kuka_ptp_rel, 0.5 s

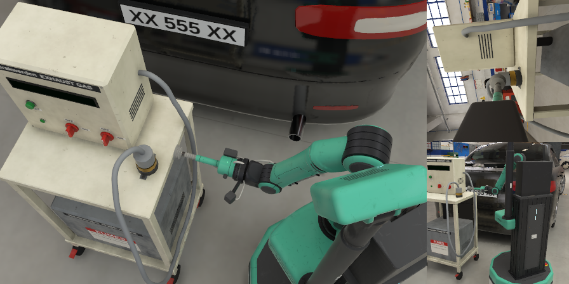R joints -43 -10 19 142 0 -61 90, 417 336 884, 73 68 -1, -1 0 -100, 40. Torso joints 399. Camera -173 496 2007, 44 -21 -87, -48 -88 -3

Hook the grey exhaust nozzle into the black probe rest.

PTP_REL {A1 4.64, A2 -6.47, A3 -2.64, A4 4.29, A5 -0.79, A6 4.75, A7 0.28}
